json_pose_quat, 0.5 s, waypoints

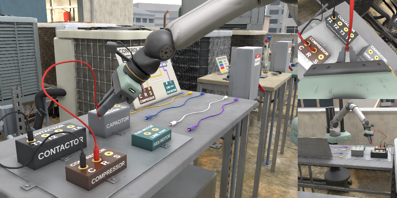R 764 162 125, 67 -9 -74, 21 -93 30, 12. Base. Camera 641 851 328, 0 -97 -25, -100 0 1
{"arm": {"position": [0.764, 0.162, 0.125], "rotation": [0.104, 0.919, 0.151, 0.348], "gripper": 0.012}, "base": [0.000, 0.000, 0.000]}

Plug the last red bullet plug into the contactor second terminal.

{"arm": {"position": [0.876, 0.194, 0.117], "rotation": [-0.029, 0.917, 0.103, 0.384], "gripper": 0.000}}
